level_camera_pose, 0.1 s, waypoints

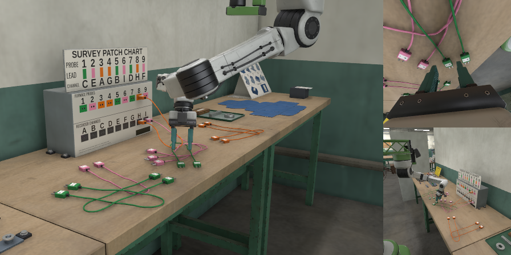R -26 387 1278, -2 93 -37, 100 0 -5, 46. Base. Camera 449, 1 24 97, 100 -2 0
R493597569498593463600500495046 B500500500

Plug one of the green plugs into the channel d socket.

B501500501
